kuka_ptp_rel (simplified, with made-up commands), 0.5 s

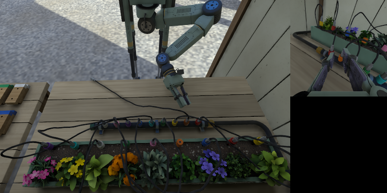R joints -79 107 105 138 -10 -76 55, 757 164 111, 90 37 -24, 43 -87 25, 24. Torso joints 594. Base. Camera 1123 -18 716, -56 -1 -83, 1 100 -2

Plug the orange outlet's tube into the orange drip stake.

PTP_REL {A1 7.23, A2 -0.52, A3 -20.27, A4 2.21, A5 -38.93, A6 -22.67, A7 -10.61}
SET_torso({t1 -1.2})
